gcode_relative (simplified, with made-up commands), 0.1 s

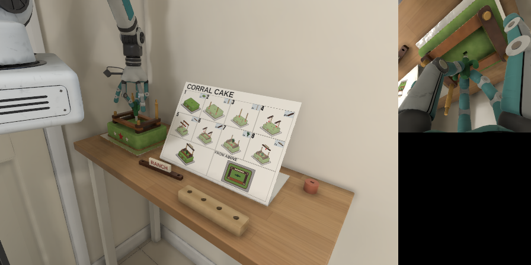R 424 434 983, -5 -2 -100, 96 29 -5, 14, tips 0 -14 146, 89 -29 145, 9 13 146, -9 12 146, -89 -29 146. Base. Camera 118 -485 1257, 52 76 -39, 83 -55 3

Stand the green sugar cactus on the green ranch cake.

G91 G1 X-0.3 Y-1.4 Z-5.3 A0.4 B0.3 C0.0 S0.5
